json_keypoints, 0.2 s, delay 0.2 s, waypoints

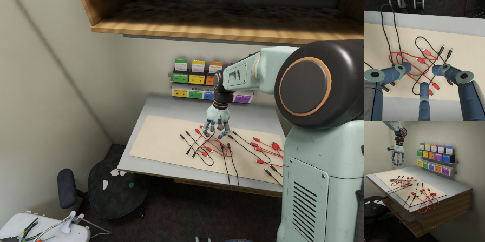R 458 138 999, -17 3 -98, 45 89 -5, 38, tips 0 -34 147, 21 12 147, -21 12 147. Base. Head 8 50. Camera 46 221 1555, 64 9 -77, 14 -99 0
{"arm": {"points": [479.1, 134.5, 1117.5, 445.3, 112.0, 1000.9, 471.6, 164.1, 997.8], "thumb": [0.0, -34.1, 146.8], "index": [20.5, 12.1, 147.1], "middle": [-20.5, 12.0, 147.1]}, "base": [0.0, 0.0, 0.000], "head": [0.141, 0.871]}

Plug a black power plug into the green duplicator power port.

{"arm": {"points": [486.6, 140.5, 1106.8, 446.6, 127.0, 992.3, 472.5, 164.0, 987.8], "thumb": [0.0, -21.1, 146.8], "index": [16.9, 9.9, 147.1], "middle": [-17.0, 9.8, 147.1]}}
